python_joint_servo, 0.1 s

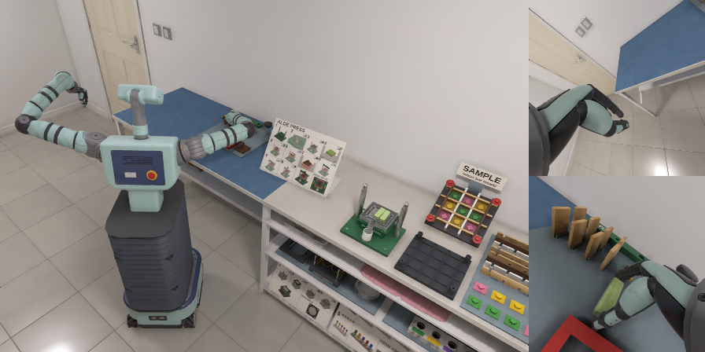R joints 78 77 -74 83 74 -60 101, 663 -413 27, 15 19 -97, 77 -64 0, 78, tips 13 -6 104, 20 85 106, 6 84 105. L joints 103 115 -59 112 132 -91 48, 454 399 313, 0 0 -100, -100 9 0, 1, tips 13 -29 104, 13 -49 105, 6 -37 62. Torso joints 154. Base. Camera -1375 -523 1240, 79 -3 -61, -1 -100 3
right.servo_j([1.359, 1.339, -1.292, 1.451, 1.291, -1.039, 1.758])
right.gripper.move(0.078)
right.move_thumb(0.013, -0.006, 0.104)
right.move_index(0.020, 0.085, 0.106)
right.move_middle(0.006, 0.084, 0.105)
left.servo_j([1.795, 2.014, -1.037, 1.947, 2.304, -1.587, 0.844])
left.gripper.move(0.001)
left.move_thumb(0.013, -0.029, 0.104)
left.move_index(0.013, -0.049, 0.105)
left.move_middle(0.006, -0.037, 0.062)
torso.move(0.154)
base.move(0.000, 0.000, 0.000)

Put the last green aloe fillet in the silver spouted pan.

right.servo_j([1.359, 1.339, -1.292, 1.449, 1.294, -1.038, 1.756])
right.gripper.move(0.070)
right.move_thumb(0.013, -0.001, 0.104)
right.move_index(0.020, 0.081, 0.106)
right.move_middle(0.006, 0.079, 0.105)
left.servo_j([1.795, 2.013, -1.036, 1.948, 2.304, -1.588, 0.845])
